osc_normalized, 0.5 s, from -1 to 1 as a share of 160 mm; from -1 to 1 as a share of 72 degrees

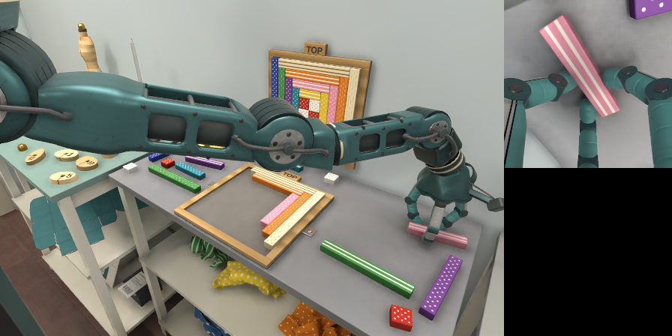R 730 -98 16, 0 0 -100, -94 35 0, 27, tips 0 -21 152, 21 12 152, -18 10 152. Base. Camera 216 -421 472, 31 80 -52, 93 -38 -3

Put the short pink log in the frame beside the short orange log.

[0.000, 0.002, 0.166, 0.000, 0.000, 0.000, 0.83, 0.000, 0.000, 0.000, 0.000, 0.000, 0.000, 0.000, 0.000, 0.000, 0.000, 0.000, 0.000]
